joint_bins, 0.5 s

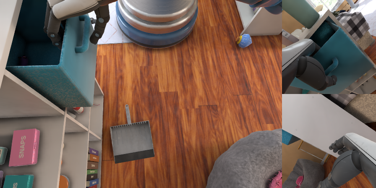R joints 13 32 -49 81 -14 34 139, 605 1 380, -13 99 10, 99 13 -6, 136, tips 21 -15 175, 30 148 177, 6 149 178, -18 150 173, -40 147 146. L joints 67 61 -47 101 -92 67 160, 775 346 796, 24 -4 -97, -61 77 -18, 33, tips 22 -38 177, 30 -91 178, 6 -94 178, -18 -95 173, -39 -101 155. Torso joints 20. Camera 908 678 1195, -27 -25 -93, -68 74 0

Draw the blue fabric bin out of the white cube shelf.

128 128 128 128 128 128 128 255 128 128 128 128 128 128 128 128 128 128 128 128 128 128 128 125 128 129 128 128 122 127 30 128 122 128 128 132 128 128 134 128 128 134 128 128 134 128 128
